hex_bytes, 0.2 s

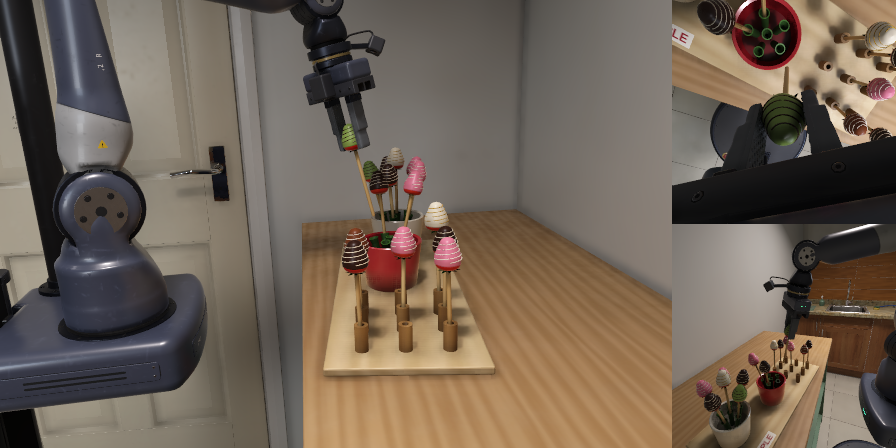R 23 96 870, 22 98 -1, 67 -16 -73, 32. Base. Camera 371, -1 26 97, 100 5 0

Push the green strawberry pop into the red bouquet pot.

89B6A58F67D7825802BA0800800800
